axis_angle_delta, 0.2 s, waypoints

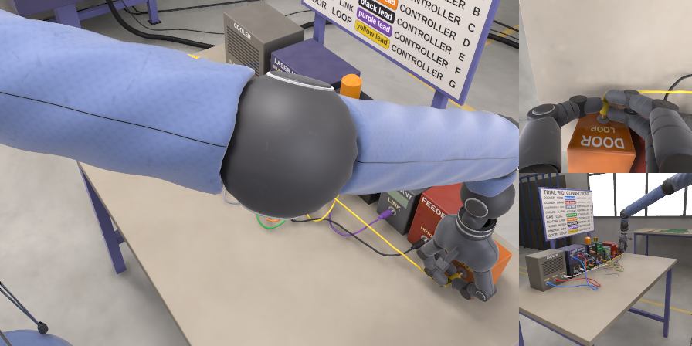R 744 -836 44, 9 -1 -100, 19 98 1, 4, tips 0 -15 159, 15 9 160, -15 13 161. Base. Camera 94 -925 874, 53 47 -70, 66 -75 0

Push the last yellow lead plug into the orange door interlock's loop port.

position: 0.7 -0.1 0.0; rotation: -0.26 -0.18 0.95 0.5; gripper: 0.0; thumb: 0.0 1.2 -0.8; index: 0.0 -0.9 -0.6; middle: 0.0 -1.3 -0.7
base: 0.0 0.0 0.0
